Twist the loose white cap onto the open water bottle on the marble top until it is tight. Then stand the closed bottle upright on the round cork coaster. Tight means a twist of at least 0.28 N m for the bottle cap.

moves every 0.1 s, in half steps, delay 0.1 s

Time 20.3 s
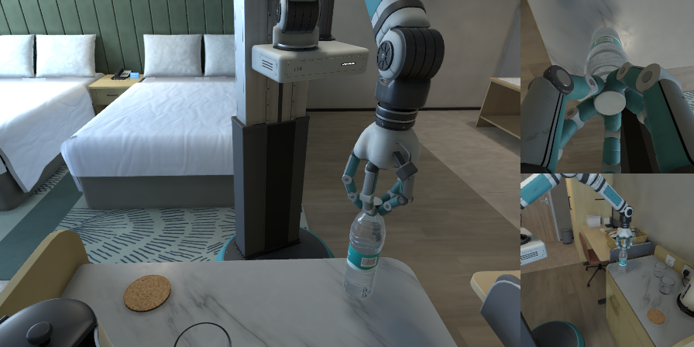C529 R551582375498600501448498586025t500481645i518488645m518513645r494519645l482498644e536461463

hold
R493520505500502498500t500509496i487508493m488490493r505488494l513500494
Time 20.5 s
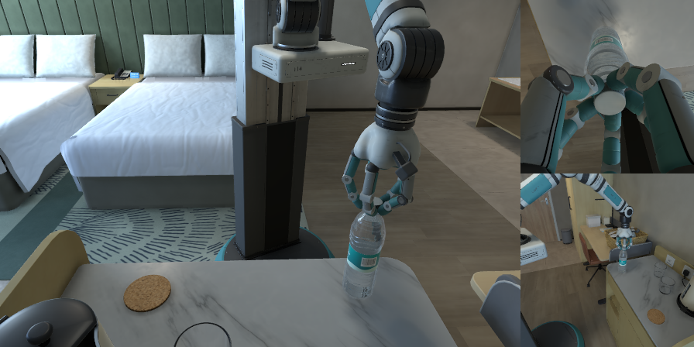C529 R551582375498600501448498586025t500481645i518488645m518513645r494519645l482498644e536461463

R494508497499502496500t500503499i495504498m495497498r501495498l505500498
R494504499t500499500i499500500m500499500r499500500l500501500
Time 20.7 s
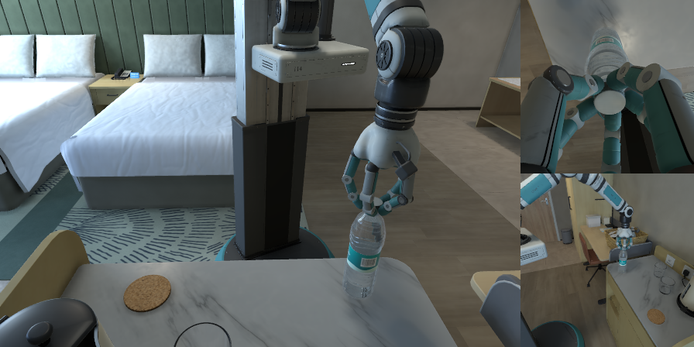C529 R551581374499600500449500586026t500480646i519488646m518514645r494519645l482498645e535461464

R495504503i500499500m501500500l499501500
R497510506r500501500l499500500
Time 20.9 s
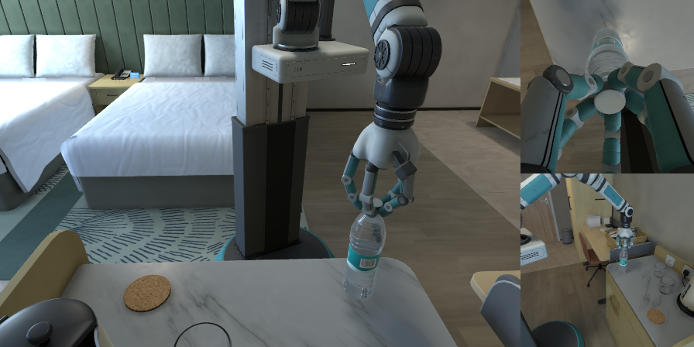C529 R551581374499600500449500586029t500479646i519488646m519514646r493521645l480498645e535461464

R497516506500498498500t500500499i500500499m500501499
R497524506500490498500t500498500i502500500m501502500r499502500l498499500
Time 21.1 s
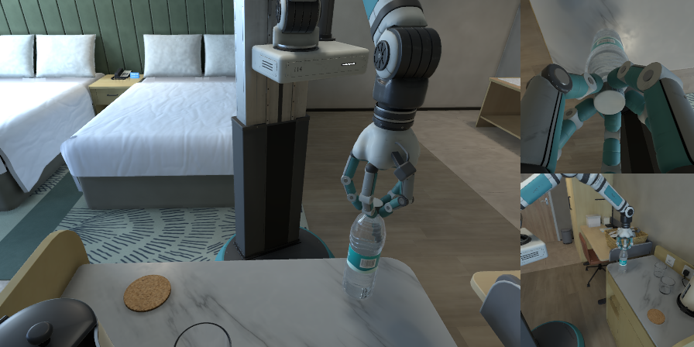C529 R551582374500600500448500586029t500479645i519488646m519515645r493521645l480498645e535461463

R495530505500480500500t500492500i508500500m503507500r494505500l493496500
R495532505500470500500t500486501i514500501m503512501r489508501l487493501
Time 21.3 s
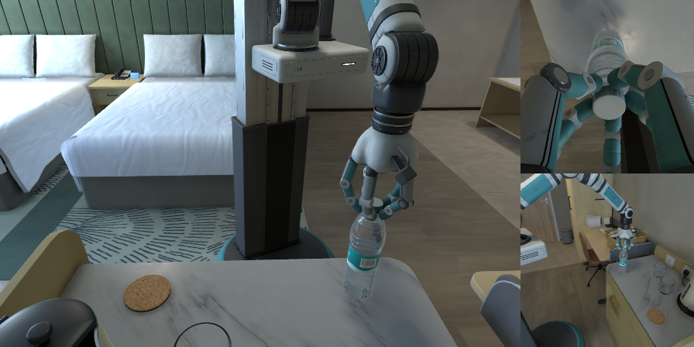C529 R550585374500600500443500582033t500477646i521488646m520517645r491523645l478497645e535462462

R497532506500464500500t500486501i514500501m503513501r488508501l486492501
R497534506500460500500t500488501i513499501m504513501r489508501l487493501
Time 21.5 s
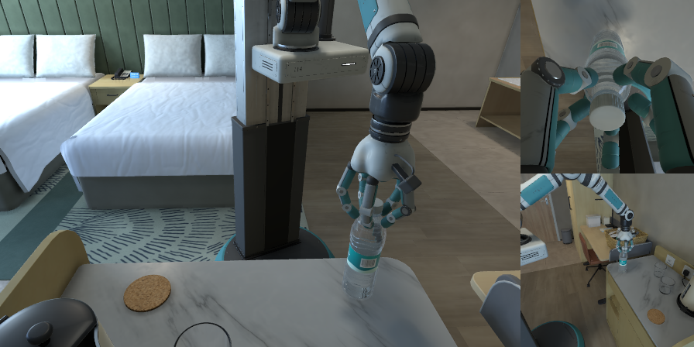C529 R550588374500600500432500574050t500467646i530488646m522525646r484528646l470492646e535464461

R499534504500460500500t500489501i511498501m505511501r491508501l489495501
R500536502500460500500t500489500i511497500m506511500r492509501l489496501
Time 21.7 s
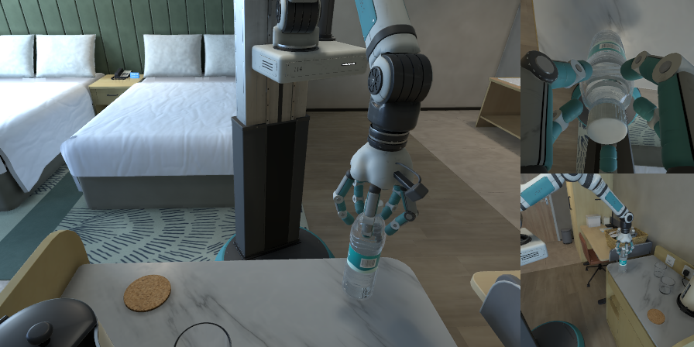C529 R550592374500600500422499563063t500460647i537487647m524532647r478532646l463489646e535466460

R500538502500460500500t500490500i511497500m506509500r493509500l490496500
R497536504498460498500m504506500r495506500
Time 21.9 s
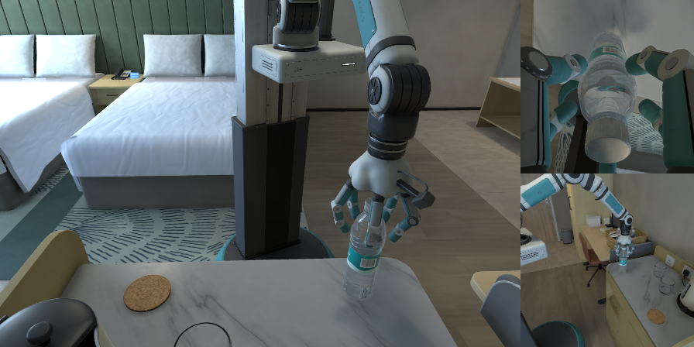C529 R550596374499600500414499550077t500453647i543485647m528538647r474537647l457486647e536468459

R497534506498462498500i504499500l496498500
R497526504500466500500m500501500
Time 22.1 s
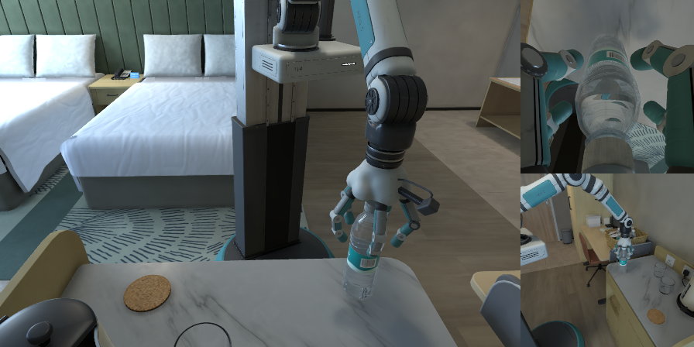C529 R550599374500600500407500537083t500451647i547484647m530540647r472540647l454485646e536470458

R499520504500474500500
R500510502500486500500
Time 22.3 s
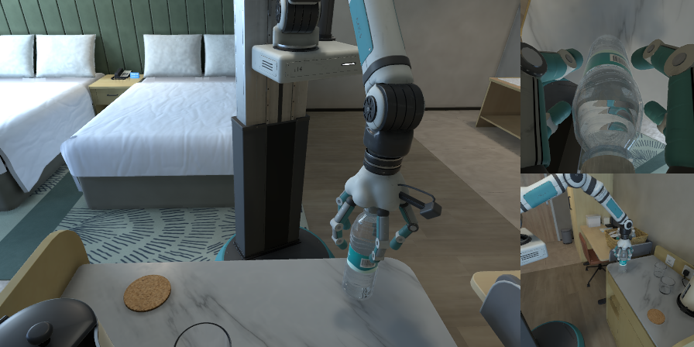C529 R550601374500600500404500527083t500450647i547484647m529540647r471540647l453485647e536471457

hold
hold
